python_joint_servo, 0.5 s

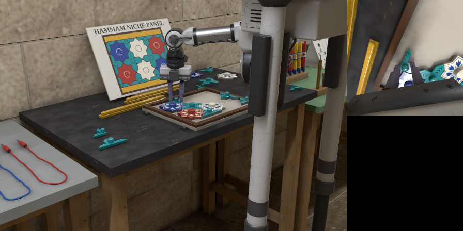R joints 66 96 -94 108 -85 84 -89, 708 -103 36, 0 0 -100, -76 -64 0, 28. Torso joints 617. Base. Camera -408 869 504, 71 -61 -34, -66 -75 -2
arm.servo_j([1.159, 1.683, -1.647, 1.892, -1.489, 1.463, -1.547])
arm.gripper.move(0.028)
torso.move(0.617)
base.move(0.000, 0.000, 0.000)

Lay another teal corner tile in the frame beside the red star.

arm.servo_j([1.084, 1.736, -1.591, 1.947, -1.426, 1.490, -1.343])
